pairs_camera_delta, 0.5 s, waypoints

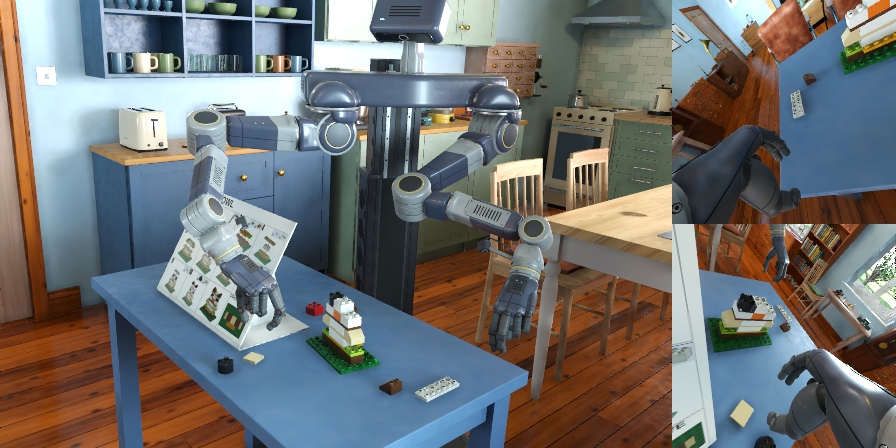R -156 193 1238, -3 96 28, 93 13 -35, 46, tips 15 16 124, 24 77 126, 7 77 125, -10 40 66, -21 40 59. L 351 244 1284, -2 96 28, 53 -22 82, 47, tips 15 -16 124, 24 -77 125, 6 -77 125, -10 -40 66, -21 -39 60. Base. Camera 641, 3 -96 -28

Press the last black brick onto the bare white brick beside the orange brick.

R: position x=-66 y=+51 z=-9 rotation rx=-1.1 ry=+17.9 rz=+5.2 grip=-1 thumb thumb_x=+0 thumb_y=+0 thumb_z=+0 ring ring_x=+0 ring_y=+0 ring_z=+0 little little_x=+0 little_y=+0 little_z=+0 | L: position x=+0 y=+0 z=+0 grip=+1 thumb thumb_x=+0 thumb_y=+0 thumb_z=+0 index index_x=+0 index_y=+0 index_z=+0 middle middle_x=+0 middle_y=+0 middle_z=+0 ring ring_x=+0 ring_y=+0 ring_z=+0 little little_x=+0 little_y=+0 little_z=+0 | base forward=+0 left=+0 turn_left=+0.0
